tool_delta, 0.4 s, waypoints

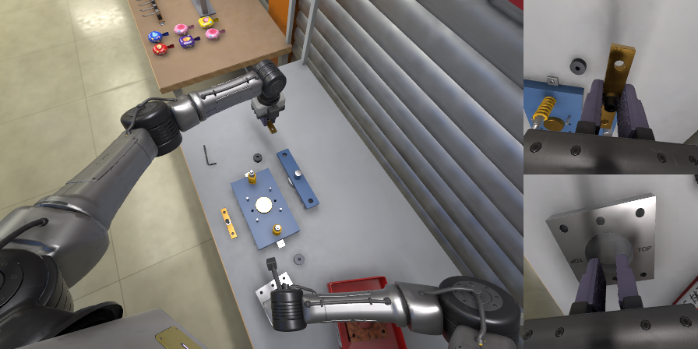R 57 745 -60, 0 100 0, 88 0 48, 16. L 20 643 495, 0 100 0, 91 0 41, 20. Base. Head 33 66. Camera 799, 0 91 41, 100 0 0

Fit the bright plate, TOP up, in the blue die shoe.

R501500500500500499500 L500500500500500500490 B500500500 E496499
